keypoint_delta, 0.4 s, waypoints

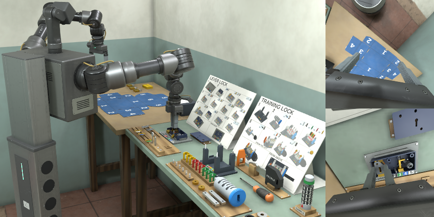R 60 757 2018, 0 100 0, 40 0 -91, 22. L -380 521 2410, 0 100 0, -77 0 64, 110. Base. Camera 1609, 0 31 95, 100 0 0

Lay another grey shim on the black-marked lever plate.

R499507500505499492497499508 B500500500
